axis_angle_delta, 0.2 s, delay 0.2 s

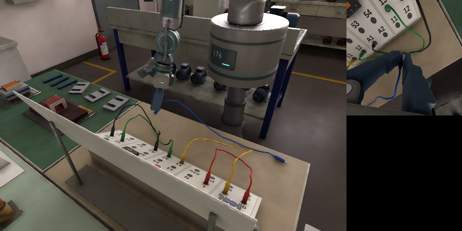R 562 27 949, 27 -5 -96, -55 -83 -11, 10. Camera 918 609 1418, -48 -64 -60, -78 62 -4

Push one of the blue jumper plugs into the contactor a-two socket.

position: 5.5 2.2 -2.7; rotation: 0.90 0.38 0.20 15.9; gripper: 0.0
